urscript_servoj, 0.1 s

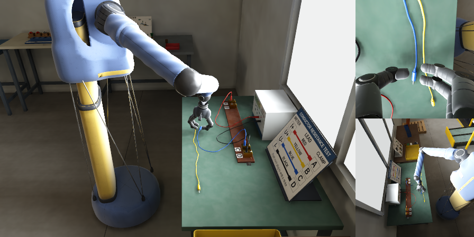R joints 59 56 -97 111 -58 -19 -13, 542 -276 26, -4 18 -98, -87 48 12, 24, tips 0 -24 158, 15 22 160, -15 23 160. Torso joints 925. Base. Camera 100 -1806 1066, 16 84 -52, 98 -21 -3
servoj([1.0384, 0.9814, -1.6905, 1.9409, -1.0043, -0.3241, -0.2314])
rq_move(215)
set_thumb([0.000, -0.024, 0.158])
set_index([0.015, 0.022, 0.160])
set_middle([-0.015, 0.023, 0.160])
set_torso([0.925])
set_base([0.000, 0.000, 0.0000])

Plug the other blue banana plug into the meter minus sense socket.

servoj([1.0345, 0.9718, -1.6904, 1.9302, -1.0009, -0.3258, -0.2331])
set_base([0.000, 0.000, -0.0004])
